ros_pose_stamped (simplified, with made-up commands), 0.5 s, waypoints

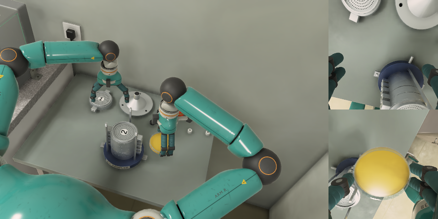R 397 -167 245, -1 0 -100, -88 -48 1, 79, tips 0 -51 146, 12 45 147, -12 45 147. L 567 106 167, 0 0 -100, 31 -95 0, 115, tips 0 67 145, 12 -66 147, -12 -65 147. Base. Camera -141 -252 999, 66 12 -74, 31 -94 12
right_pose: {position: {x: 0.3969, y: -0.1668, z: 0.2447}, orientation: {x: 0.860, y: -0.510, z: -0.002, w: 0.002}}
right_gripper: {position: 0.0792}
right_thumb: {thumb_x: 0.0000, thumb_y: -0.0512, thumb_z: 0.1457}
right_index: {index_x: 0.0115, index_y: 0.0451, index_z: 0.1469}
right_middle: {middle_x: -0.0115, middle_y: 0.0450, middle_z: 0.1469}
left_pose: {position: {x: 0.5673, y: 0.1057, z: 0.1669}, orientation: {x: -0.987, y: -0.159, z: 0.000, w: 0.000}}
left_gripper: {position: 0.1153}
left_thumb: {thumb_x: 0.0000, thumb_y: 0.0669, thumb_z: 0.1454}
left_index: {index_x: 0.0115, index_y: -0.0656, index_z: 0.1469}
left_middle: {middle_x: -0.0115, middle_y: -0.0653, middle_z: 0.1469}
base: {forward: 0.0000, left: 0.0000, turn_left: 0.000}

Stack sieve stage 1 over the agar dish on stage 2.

right_pose: {position: {x: 0.4380, y: -0.0555, z: 0.2430}, orientation: {x: 0.860, y: -0.510, z: -0.002, w: 0.000}}
right_gripper: {position: 0.0645}
right_thumb: {thumb_x: 0.0000, thumb_y: -0.0410, thumb_z: 0.1457}
right_index: {index_x: 0.0115, index_y: 0.0371, index_z: 0.1467}
right_middle: {middle_x: -0.0115, middle_y: 0.0371, middle_z: 0.1468}
left_pose: {position: {x: 0.6381, y: 0.1757, z: 0.0951}, orientation: {x: -0.993, y: 0.119, z: -0.003, w: 0.001}}
left_gripper: {position: 0.1151}
left_thumb: {thumb_x: 0.0000, thumb_y: 0.0668, thumb_z: 0.1454}
left_index: {index_x: 0.0115, index_y: -0.0654, index_z: 0.1469}
left_middle: {middle_x: -0.0115, middle_y: -0.0652, middle_z: 0.1469}
base: {forward: -0.0002, left: 0.0002, turn_left: 0.000}
